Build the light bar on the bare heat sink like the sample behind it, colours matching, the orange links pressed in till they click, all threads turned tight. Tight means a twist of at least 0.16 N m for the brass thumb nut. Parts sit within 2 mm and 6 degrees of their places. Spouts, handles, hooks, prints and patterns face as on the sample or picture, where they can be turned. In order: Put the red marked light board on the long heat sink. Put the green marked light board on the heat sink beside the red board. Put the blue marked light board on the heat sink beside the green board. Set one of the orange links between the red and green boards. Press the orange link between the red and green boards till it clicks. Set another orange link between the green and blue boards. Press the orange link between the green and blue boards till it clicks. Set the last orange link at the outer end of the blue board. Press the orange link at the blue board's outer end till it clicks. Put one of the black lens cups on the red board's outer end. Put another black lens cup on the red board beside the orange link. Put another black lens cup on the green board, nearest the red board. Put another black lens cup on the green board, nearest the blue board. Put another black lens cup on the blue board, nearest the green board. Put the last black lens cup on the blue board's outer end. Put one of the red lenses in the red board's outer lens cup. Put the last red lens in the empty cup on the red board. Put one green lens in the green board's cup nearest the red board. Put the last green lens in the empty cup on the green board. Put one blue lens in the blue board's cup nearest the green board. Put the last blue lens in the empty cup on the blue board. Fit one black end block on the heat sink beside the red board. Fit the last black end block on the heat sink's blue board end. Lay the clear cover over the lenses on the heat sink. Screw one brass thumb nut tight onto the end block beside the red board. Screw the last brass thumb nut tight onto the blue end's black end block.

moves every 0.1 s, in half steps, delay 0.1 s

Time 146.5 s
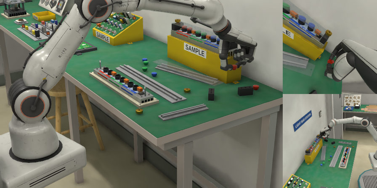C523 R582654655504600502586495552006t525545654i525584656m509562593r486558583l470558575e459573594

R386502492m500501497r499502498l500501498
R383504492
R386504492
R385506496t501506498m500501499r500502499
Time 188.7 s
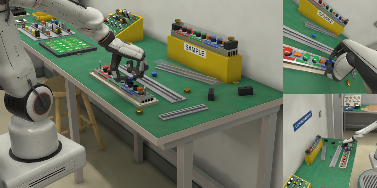C523 R486661649504600500596496528007t524545654i526584656m509564590r486560580l469560573e398556558

R500512497
R500510500
hold
hold
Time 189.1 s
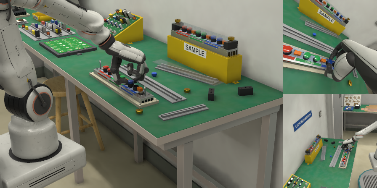C523 R487664649504600500596496528007t524545654i526584656m509564590r486560580l469560573e398556559

R500500497
hold
Rt502506498i501495498m500501499r500501499
hold
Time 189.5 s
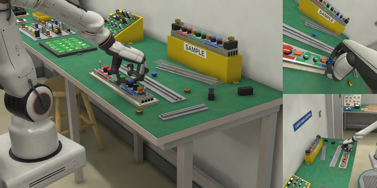C523 R487664649504600500596496528007t524545654i526584656m509564590r486560580l469560573e398556559

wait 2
Rt500505498
Rt500502499i500498499
R500502500t500499500i500500501
Ri500501500
Rt500498500i500502500
Rt500498500i500502499
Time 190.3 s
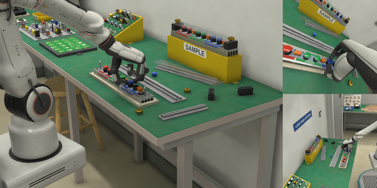C523 R487664649505600500596496528010t525544654i526585657m509564589r486561579l469560572e398556559

Rt500497500i500503500
Rt500498500m500500501r500500501l500500501
Rt500500501i499503500m500499507r500496504l500500504
R501496498i499502500m500499508r500497509l501497507
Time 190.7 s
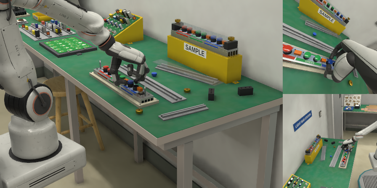C523 R487665649504600500596496528014t525541654i526589656m509564589r486560580l469560573e398556559

R501484498m499500508r500499506l501498504
R500470503500502500500t499499500i499503500m499500508r500500504l501497506
R508458516500514500500t499498500i499503500m500499507r500500503l501498505
R516458532500524500500m500498506l501499505
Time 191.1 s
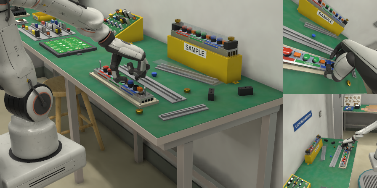C523 R487660649505600500597495526015t525541655i524592656m509563601r486558588l469556580e398556558

R524474548500532500500i500501500m500500502r500500503
R528494556500536500500m500500502r500500503l500500502
R530508560499538502500r500500503
R529512557500538500500r500500503
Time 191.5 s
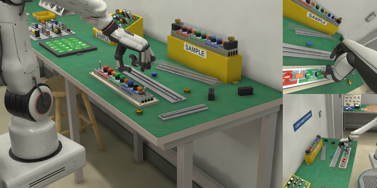C523 R492656659505600499600495501017t524540655i524594657m509562605r486557592l470555584e406555569

R529514557500538500500
R529516557500538500500
R529518557500538500500
R528518556501538498500
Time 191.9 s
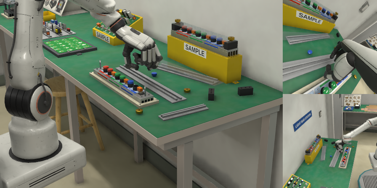C523 R499659672504600498596496472017t524540655i524594657m509562605r486557594l469555585e417556590

R528518556501536498500
R528518556500536500500
R527518553500538500500
R526518552501536498500
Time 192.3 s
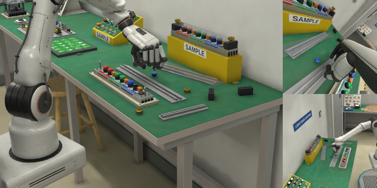C523 R504663685503600497584495446017t524540655i524594657m509562605r486557594l469555585e427564611

R523520542503528500500
R517518530502518501500
R509508514500508500500
R503500502501502498500
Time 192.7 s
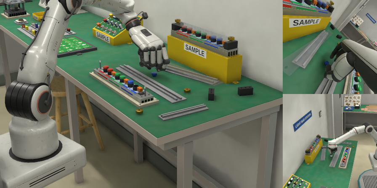C523 R509667693503600496572495431017t524540655i524594657m509562605r486557594l469555585e435575625

R500496497
hold
hold
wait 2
R500496497
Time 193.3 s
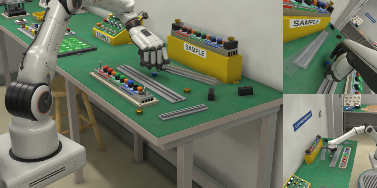C523 R509667694503600497572495430017t524540655i524594657m509562605r486557594l469555585e435576626

hold
hold
hold
R501504498502500501500
R501512498
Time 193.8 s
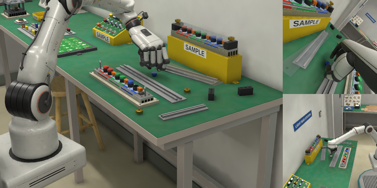C523 R509667694503600497572495431017t524540655i524594657m509562605r486557594l469555585e435576626

R500520497
R500524497
R500520497
R500512497t500503500i500497500
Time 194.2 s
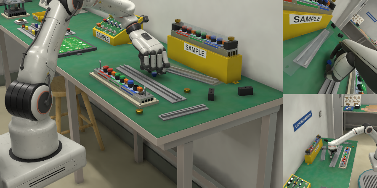C523 R509672694503600497572496431017t524540655i524594657m509562605r486557594l469555585e435577627

R500504497t500505500i500495500
R500502497
Ri501495500
R501500498t500501500i501495500
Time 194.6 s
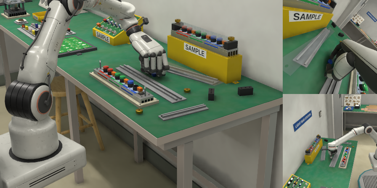C523 R509673693503600497572496430010t524544655i525590657m509562605r486557594l469555585e436577627

Rt500501500i501495500
Rt500503500i500498500
Rt500500499i500499499r500500499
Rt500502498i500497498m500500497r500500497l501501497
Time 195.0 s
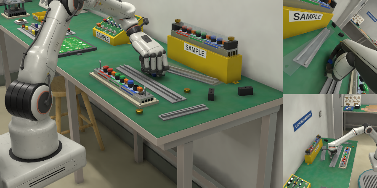C523 R509673693503600497572496430008t524545655i525586657m509562605r486557594l469555585e436577627

Rt501504498i501494497m500499495r500500496l501501496
Rr500500496
R500490497t501506498i501494498m500500495r500500496l501501496
R500476497499498502500m500500495r500500496
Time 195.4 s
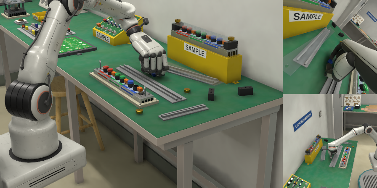C523 R509673693503600497572496430006t525545654i526585656m509561601r486557590l470556581e436577627

R495462486499490502500r500500496l501501497
R488454466500480500500m500500496r500501496l500501497
R483456447503470500500m500500496r500501496l500501497
R480464437502464501500
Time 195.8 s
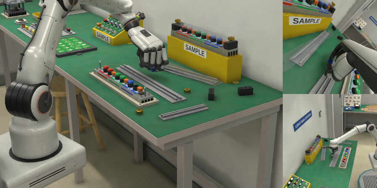C523 R507665689503600497579496439006t525546654i525585656m509562595r486558585l470558577e433572621

R477474430500464500500m500501496r499501496l500501497
R477478430500464500500
R476482429500462500500
R476482429500462500500m500502498r500502498l500501499
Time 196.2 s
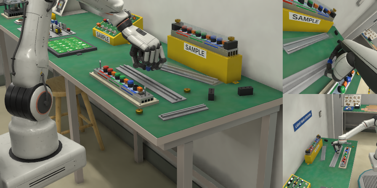C523 R503660675503600499593497464007t525546654i525585656m509563590r486559581l469559573e423560601

R474484428498464499500
R475484426498464499500
R479486429500464500500
R477488428502462501500
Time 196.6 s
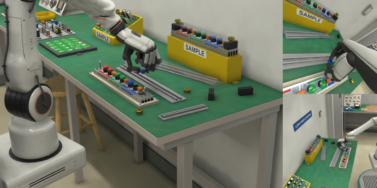C523 R497657659504600499600496492008t525546654i525585656m509564589r486560579l469560572e412555579

R477494430500464500500
R477502430500464500500
R481512443500470500500
R486520459500478500500
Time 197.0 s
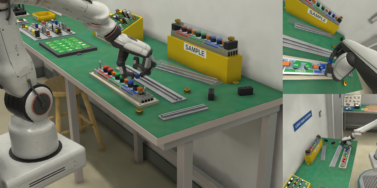C523 R492657644503600501598496520008t525546654i525585656m509564589r486560579l469560572e398556561

R494520478499488502500
R499510492499496502500
hold
hold
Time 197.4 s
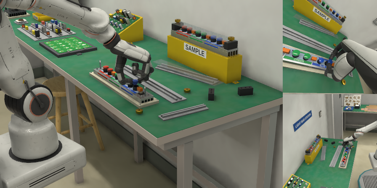C523 R491661640503600501596497528008t525546654i525585656m509564589r486560579l469560572e393558557

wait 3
R500500500
hold
hold
R501506498500500497500
R504514498499500494500
R503518500
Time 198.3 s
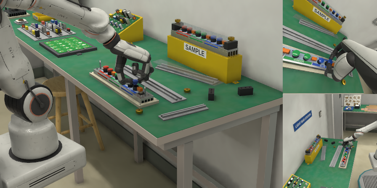C523 R491661640504600500596496528008t525546654i525585656m509564589r486560579l469560572e393557557

R500516500
R498510499
hold
Rt500504500r499501500
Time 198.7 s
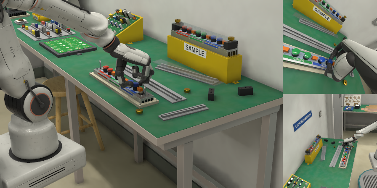C523 R491664640505600500596495528007t525547652i525585657m509564589r486560579l469560572e394557558

hold
R500506497501500498500
R500508497502500491500
R498510496502500484500
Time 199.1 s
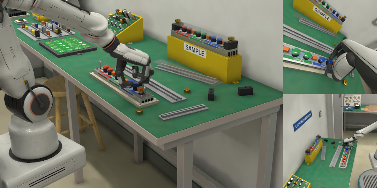C523 R491664640506600501596494528007t524547652i525585657m509564589r485561580l469560572e394557557

R497510498501500488500
hold
Rt501503502i501493497
hold
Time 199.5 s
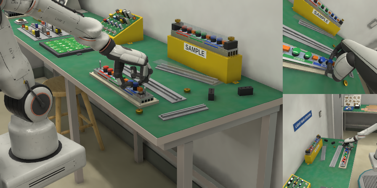C523 R491664641513599502595487528006t524547652i525586657m509564589r485561580l469560572e393558555

hold
R502504497
R502498497
R500492497
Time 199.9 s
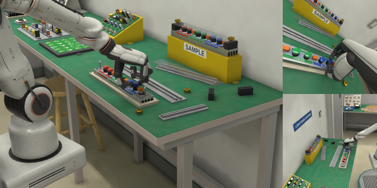C523 R491663641513599502595487528007t524547653i525585657m509564589r485561580l469560572e393558555

R500490497
R501492498
hold
hold
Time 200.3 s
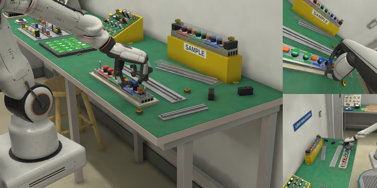C523 R491662640513599502595487528008t524545655i525584656m509564589r485561580l469560572e392558554

hold
R504502498499500512500
R507506500499500522500
R506512502501500516500
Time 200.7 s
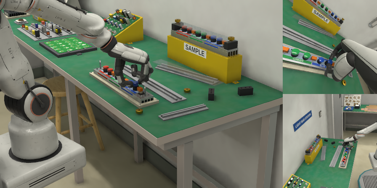C523 R492662640508600501596492528008t524545655i525584656m509564589r485561580l469560572e392558555

R503514500
hold
hold
R501502498
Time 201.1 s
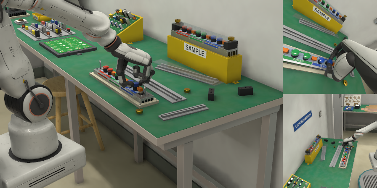C523 R492663641503600502596497528008t524545654i525584656m509564589r485561580l469560572e394557558

R501496498
R501490498
R498486499t501506498
R498490499
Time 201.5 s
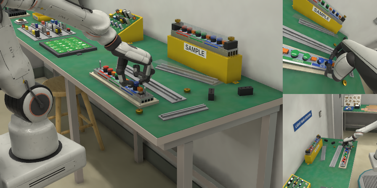C523 R492662640503600502596497528008t524545655i525584656m509564589r485561580l469560572e393557558

R500496500
R501498498499500502500
hold
R500500500
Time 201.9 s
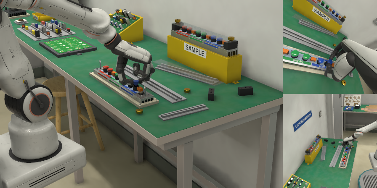C523 R492661640503600501596497528008t524545655i525584656m509564589r485561580l469560572e393557557

hold
R500506500499500502500
R500512500498500503500
R500516500
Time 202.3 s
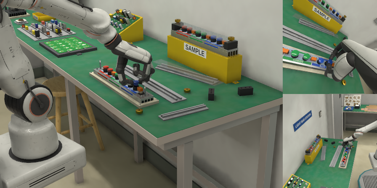C523 R492662640502600500596498528008t524545655i525584656m509564589r485561580l469560572e393557558

R500514500
R500508500
hold
R501500498
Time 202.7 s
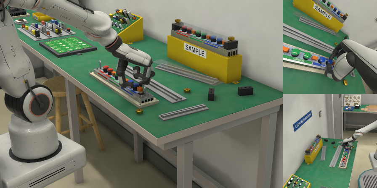C523 R492664641501600500596499528008t524545655i525584656m509564589r485561580l469560572e395557559

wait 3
Rt500503499i500497499
R501502498t500499500i500499500
Ri500501500
Rt500498500i500502500
Rt500498500i500503500
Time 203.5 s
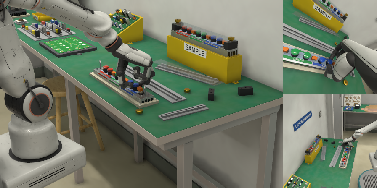C523 R492664640501600500596499528010t524543655i525585656m509564589r485561580l469560572e395557560

Rt500497500i500503500
R500500500
Rt500501500i499503500m500498507r500500504l500500503
R500498500m500499508r500499506l501497507
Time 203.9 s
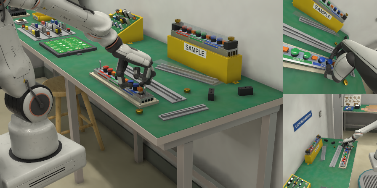C523 R492665640501600500596499528014t524541655i525588656m509564589r485561580l469560573e395557560

R500488500m500499508r500497510l502495506
R501474498i500501500m500500508l501497506
R501458498m500499507r500500504l500500504
R500448500m500500503r500500503l500501504
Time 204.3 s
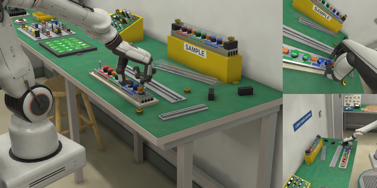C523 R492661640501600500596499528013t524543655i525590657m509563600r486558590l469556581e394557559

R500454500m500500503r500500503l501500503
R500468500m500500503
R500484500r500499502l501499501
hold
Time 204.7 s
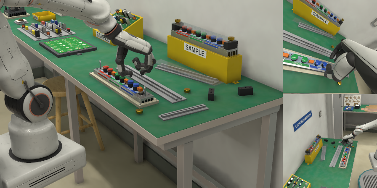C523 R492652640501600500596499528012t524543655i525591657m509562605r486558593l470556584e391558556

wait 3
Rt500499501i499502503
Rt500491510i497513514
Rt500474521i496535521
Rt501455520i496548515
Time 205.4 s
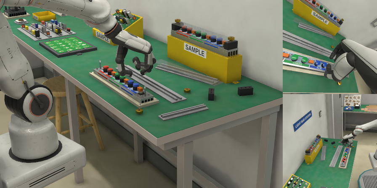C523 R492652640501600500596499528017t524540658i523595662m509562605r486557594l470555585e391558556

Rt498457511i500540505
Rt497468500
Ri502507498
hold
